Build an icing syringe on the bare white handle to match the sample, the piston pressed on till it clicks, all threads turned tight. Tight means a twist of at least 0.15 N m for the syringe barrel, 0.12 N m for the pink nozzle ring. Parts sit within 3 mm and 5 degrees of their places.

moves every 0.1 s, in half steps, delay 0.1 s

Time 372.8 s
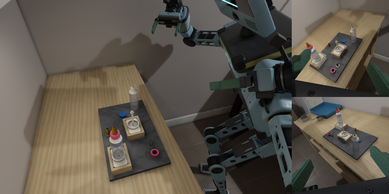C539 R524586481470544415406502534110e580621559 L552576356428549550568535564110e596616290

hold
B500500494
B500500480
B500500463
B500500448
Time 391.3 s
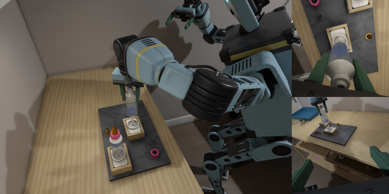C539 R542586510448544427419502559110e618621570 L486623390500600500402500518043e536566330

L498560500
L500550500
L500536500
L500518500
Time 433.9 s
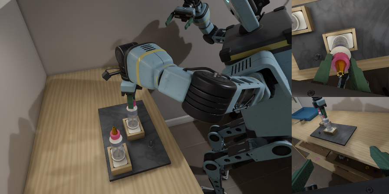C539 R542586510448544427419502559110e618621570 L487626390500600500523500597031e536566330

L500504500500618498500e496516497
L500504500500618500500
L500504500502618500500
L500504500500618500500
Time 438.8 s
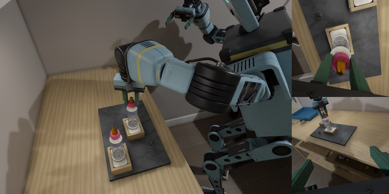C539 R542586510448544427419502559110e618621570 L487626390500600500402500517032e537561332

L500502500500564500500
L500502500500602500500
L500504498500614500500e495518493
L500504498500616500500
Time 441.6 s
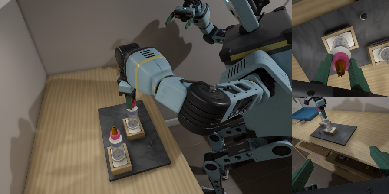C539 R542586510448544427419502559110e618621570 L487626390500600500472500404037e534573328

hold
L500500500500496500500
L500500500500462500500
L500500500500418500500e500500500
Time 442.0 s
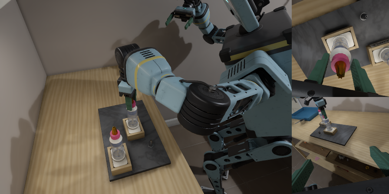C539 R542586510448544427419502559110e618621570 L487627390500600500473500404043e534573328

L500498500500396500500
L500500500500390500500
L500498500500388500500
L500500500500388500500e502496500
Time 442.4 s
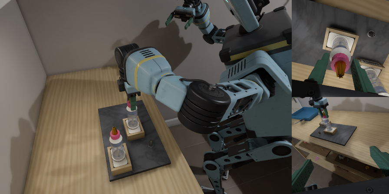C539 R542586510448544427419502559110e618621570 L487627390500600500541500409043e534572329

L500500500500390502500
L500500500500390500500
L500498500500388500500
L500500500500388500500e502494500
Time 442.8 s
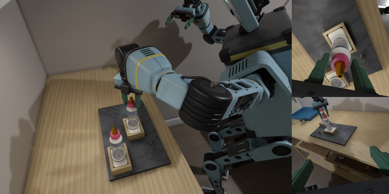C539 R542586510448544427419502559110e618621570 L487626390500600500595500468043e534570329

L500500500500390502500
L500500500500390500500
L500498500500388500500e502492502
L500498500500388502500
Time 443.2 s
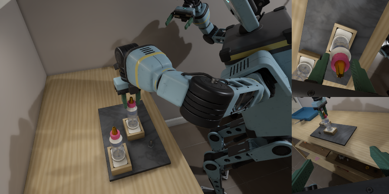C539 R542586510448544427419502559110e618621570 L487626390500600500587500549043e535568329

L500500500500388500500
L500500500502390500500
L500500500500390500500e502494502
L500500500500390500500
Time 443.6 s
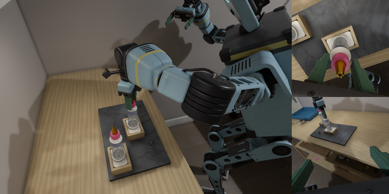C539 R542586510448544427419502559110e618621570 L487626390500600500513500599043e536566330

L500500500500388500500
L500498502500388500500
L502500500500390500500e502490504
L500500500500388500500
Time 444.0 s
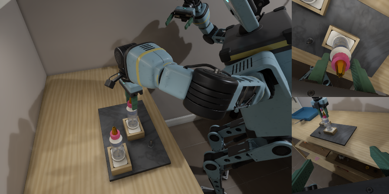C539 R542586510448544427419502559110e618621570 L487626390500600500444500583043e536563331

L500500500500388500500
L500498500500392500477e505486505
L500500500500426500500
L500500500500470500500
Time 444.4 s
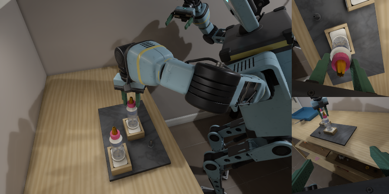C539 R542586510448544427419502559110e618621570 L487626390500600500400500508032e537560332

hold
L500500500500504500500
L500500500500540500500
L500502500500586500500
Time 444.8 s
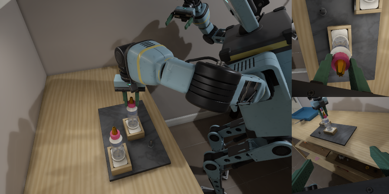C539 R542586510448544427419502559110e618621570 L487626390500600500400500506032e537561332

L500502500500610500500
L500504500500614500500e493520493
L500504500500616500500
L500504500500618500500
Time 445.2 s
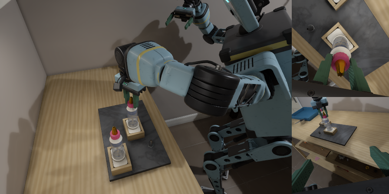C539 R542586510448544427419502559110e618621570 L487626391500600500435500576032e536564331

L500504500500616500500e495518495
L500504500500616500500
L500504498500616500500
L500504500500618500500
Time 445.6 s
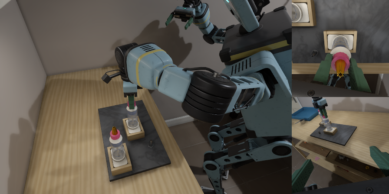C539 R542586510448544427419502559110e618621570 L487626391500600500505500600032e536566330

L500504500500618500500e496516497
L498504500500616500500
L500504500500616500500
L500504500500618500500
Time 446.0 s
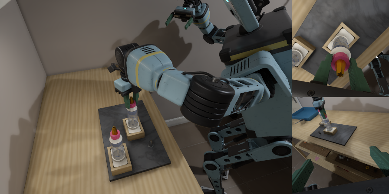C539 R542586510448544427419502559110e618621570 L487626390500600500586500551032e535569329

L500504500500618500500e496516497
L500504500500616498500
L500504500500616498500
L500504500500618500500
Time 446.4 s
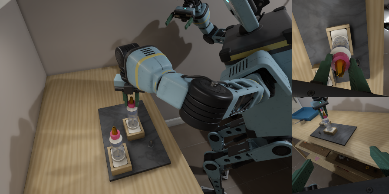C539 R542586510448544427419502559110e618621570 L487626390500600500594500467032e534571329

L500504500500618500500e498514496
L500504500500616498500
L500504500500604498500
L500504500500588500500
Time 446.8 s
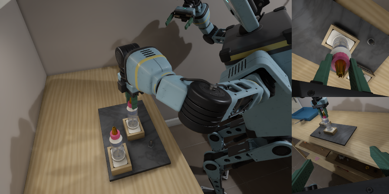C539 R542586510448544427419502559110e618621570 L487626390500600500536500407032e534572329

L502504500500570500500
L500504500500554500500
L500504500500532500500
L500502500500514500500
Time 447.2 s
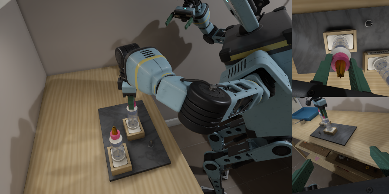C539 R542586510448544427419502559110e618621570 L487626391500600500494500400032e534573328

hold
hold
L500502500500502500518
hold
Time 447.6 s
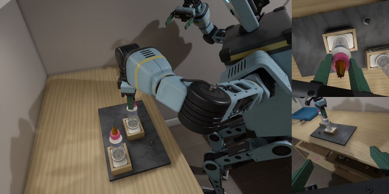C539 R542586510448544427419502559110e618621570 L487626391500600500489500401032e534573328

hold
hold
L500492500
L500468500e500496502
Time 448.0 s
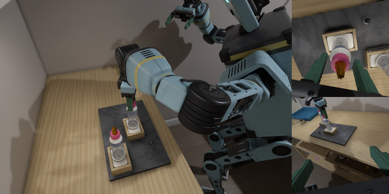C539 R542586510448544427419502559110e618621570 L487627391500600500488500401050e534573328

L504448499500498500500e502490502
L512442498500494502500
L522448497503482506504
L534460498506464513500
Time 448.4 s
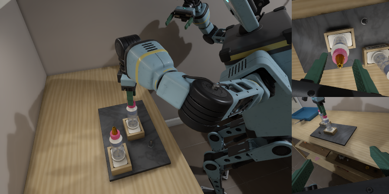C539 R542586510448544427419502559110e618621570 L488617390499600501490500401050e535571328

L544470496508452519503
L550474496511446523500
L550476494511444523503
L548478494511448521500
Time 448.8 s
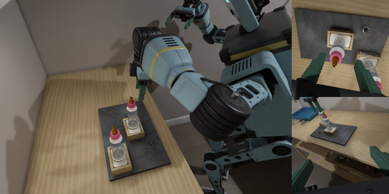C539 R542586510448544427419502559110e618621570 L496610390485599504522507403057e542571321

L540482495510458515500
L526488497505470511500
L516492498503482506500
hold
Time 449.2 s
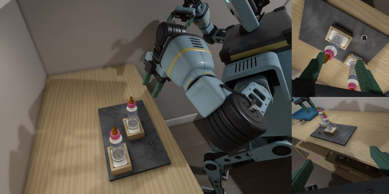C539 R542586510448544427419502559110e618621570 L505606389471596504549518415060e546573316

hold
hold
hold
hold
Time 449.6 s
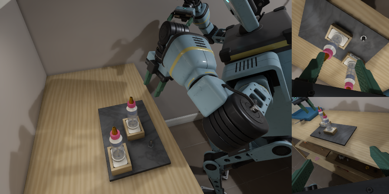C539 R542586510448544427419502559110e618621570 L506605388471596503552519416060e547572316

hold
hold
hold
hold
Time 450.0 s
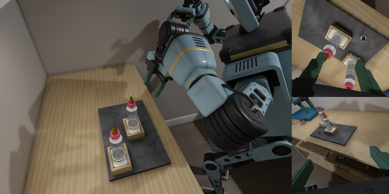C539 R542586510448544427419502559110e618621570 L506605388471596503552519416060e547572316

hold
hold
hold
hold
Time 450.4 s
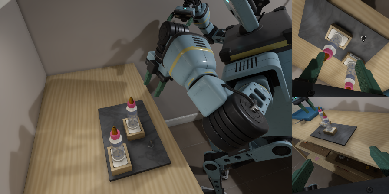C539 R542586510448544427419502559110e618621570 L506605388471596503552518416060e547572316

done
